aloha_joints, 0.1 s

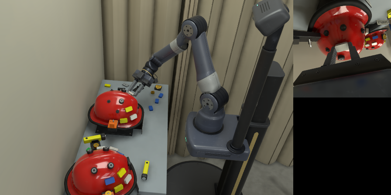R joints 39 34 102 64 66 -131, 477 -102 176, 51 64 -57, -78 63 0, 37. Torso joints 495. Base. Camera 362 1166 1125, 2 -79 -61, -100 -7 5
[0.680, 0.595, 1.788, 1.121, 1.145, -2.285, 0.34, 0.495, 0.000, 0.000, 0.000]

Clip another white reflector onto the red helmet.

[0.667, 0.602, 1.790, 1.134, 1.133, -2.290, 0.25, 0.495, 0.000, 0.000, 0.000]
